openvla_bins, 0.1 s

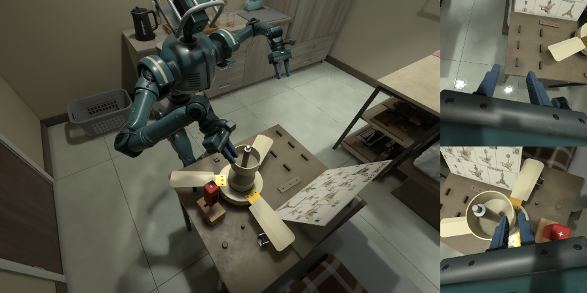R 44 37 683, 53 72 46, -40 68 -61, 18. L 328 -366 1040, 28 94 19, -89 33 -32, 48. Base. Camera 1607, 4 -64 -77

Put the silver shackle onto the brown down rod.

128 128 128 128 128 128 41 128 128 128 128 128 128 111 128 125 129
